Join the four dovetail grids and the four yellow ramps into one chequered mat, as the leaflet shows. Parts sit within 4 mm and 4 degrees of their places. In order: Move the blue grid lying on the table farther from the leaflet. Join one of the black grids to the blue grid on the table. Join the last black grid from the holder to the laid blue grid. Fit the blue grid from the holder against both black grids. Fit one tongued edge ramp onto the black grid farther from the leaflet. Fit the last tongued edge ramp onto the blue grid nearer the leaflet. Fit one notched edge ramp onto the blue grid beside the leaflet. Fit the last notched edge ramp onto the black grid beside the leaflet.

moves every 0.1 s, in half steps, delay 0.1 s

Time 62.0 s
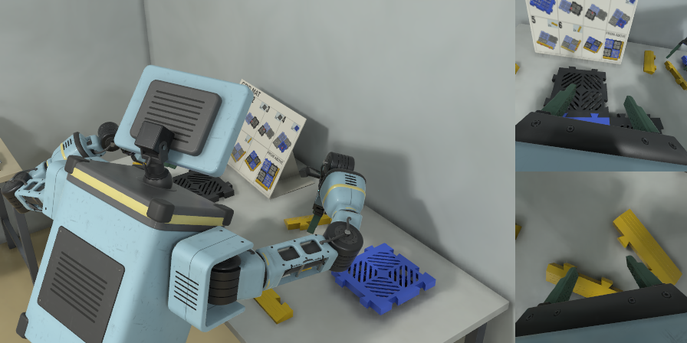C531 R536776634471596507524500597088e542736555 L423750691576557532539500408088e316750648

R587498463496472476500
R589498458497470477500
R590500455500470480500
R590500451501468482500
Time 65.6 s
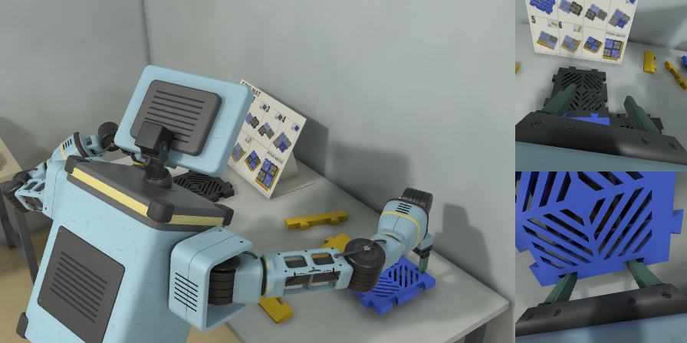C531 R598788594500600500446500584088e551733532 L423750691576557532539500408088e316750648

hold
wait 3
R500498500
R500496500
R500490500
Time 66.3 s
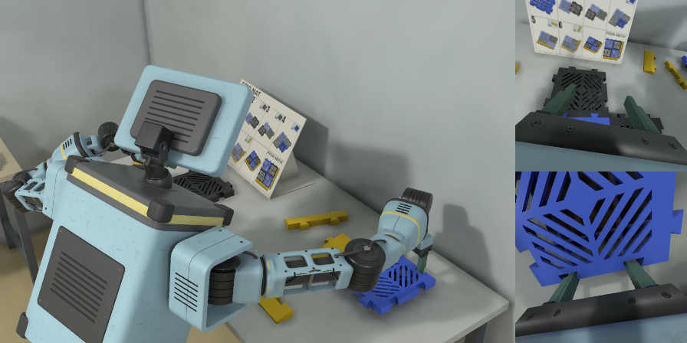C531 R598788594500600500446500584078e551733532 L423750691576557532539500408088e316750648

R500482500
R500476500
R498474501
R497478499
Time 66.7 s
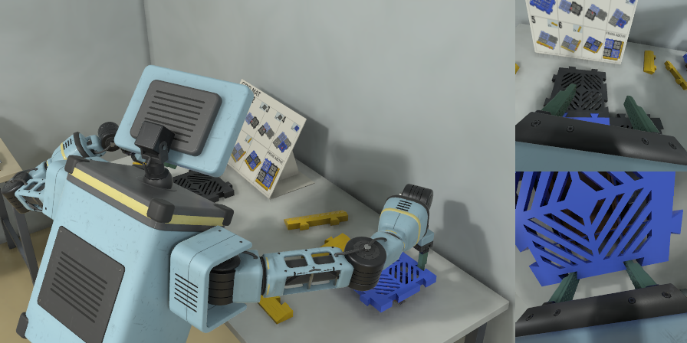C531 R598784594500600501446500584078e552731532 L423750691576557532539500408088e316750648

R499486498499500503500
R500492500
hold
hold
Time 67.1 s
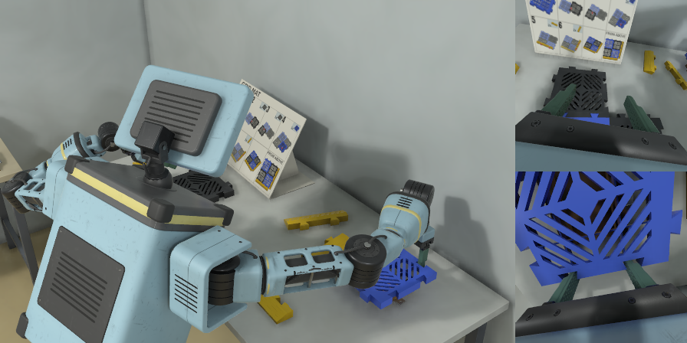C531 R598781594499600500446499584078e552730532 L423750691576557532539500408088e316750648

R499500498498500501500
hold
hold
hold
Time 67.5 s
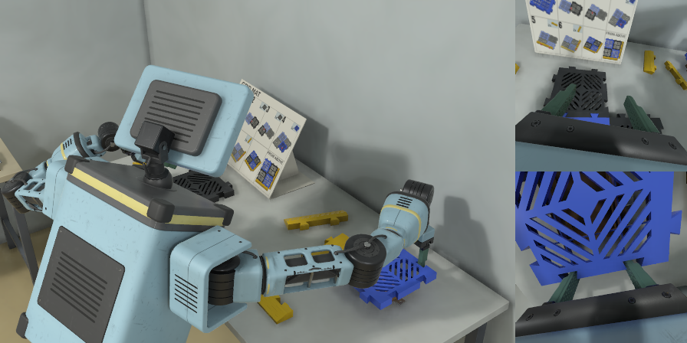C531 R598782594499600500446500584078e552730532 L423750691576557532539500408088e316750648

hold
hold
hold
R497498499
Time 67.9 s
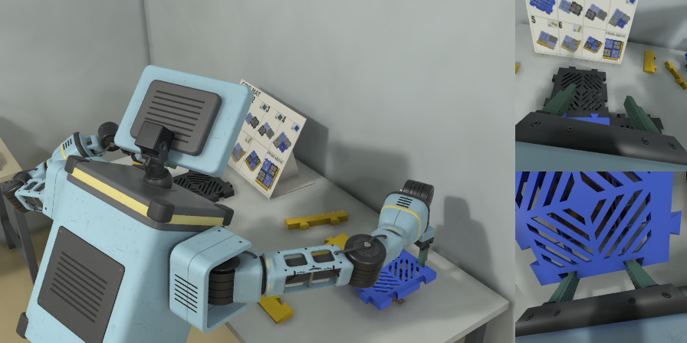C531 R598782594499600500446500584078e552730533 L423750691576557532539500408088e316750648

hold
hold
hold
R498498501
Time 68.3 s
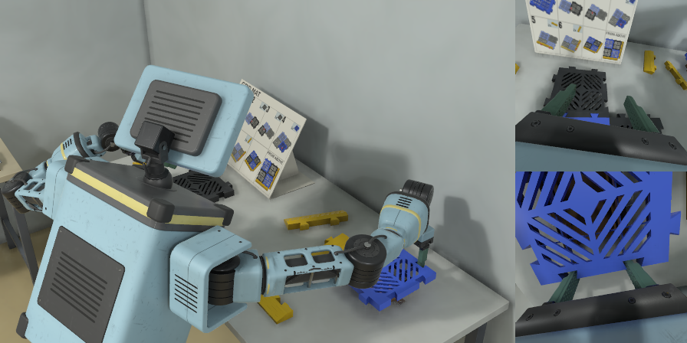C531 R598782594499600500446500584078e552730532 L423750691576557532539500408088e316750648

R494496502
R489492505501504502500
R483488507501508502500
R472484512498510501500
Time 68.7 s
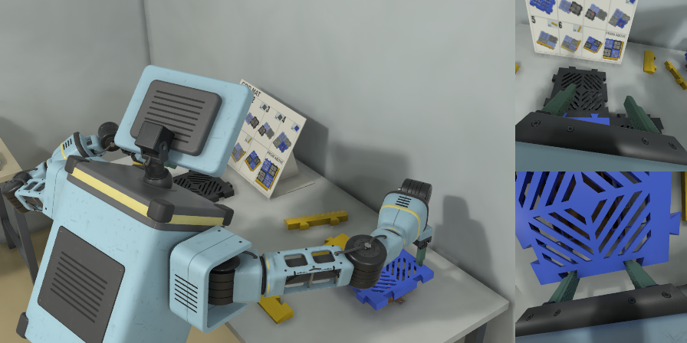C531 R596781595499600500448499586078e552730532 L423750691576557532539500408088e316750648

R459480517498514501500
R447476523499520503500
R436474527499524503500
R427474533499526503500
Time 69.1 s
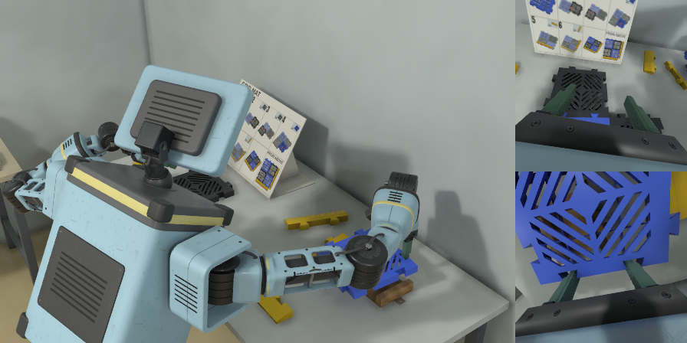C531 R585776600499600500462500592078e552729531 L423750691576557532539500408088e316750648

R420476536500528504500
R416478538500530504500
R416480538500530504500
R414482538499530503500
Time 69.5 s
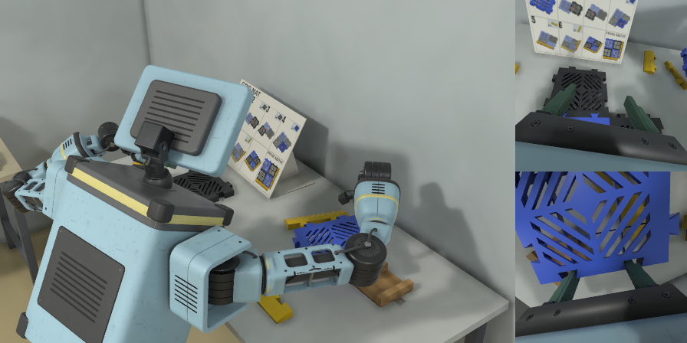C531 R570771607498600500480500598078e552729532 L423750691576557532539500408088e316750648

R414486538497532503500
R414488538500532504500
R414490538500532504500
R414492538500532504500
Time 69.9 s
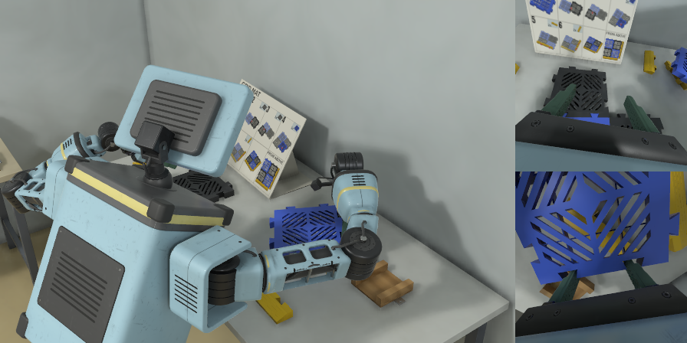C531 R551769615497600500504500600078e550729539 L423750691576557532539500408088e316750648

R414494538500532504500
R415496540502532504500
R415498540501530502500e482492540
R414500538501530502500e481480543
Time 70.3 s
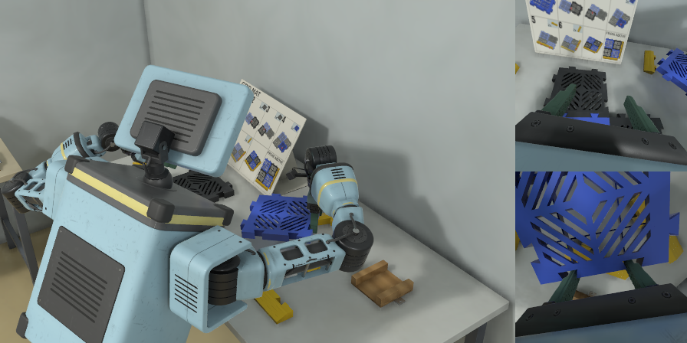C531 R533768623496600501528500596078e547731547 L423750691575557532539500408088e316750648

R412502539500532504500e477488544
R415506540500532504500
R415508540502532504500
R414510538502532504500
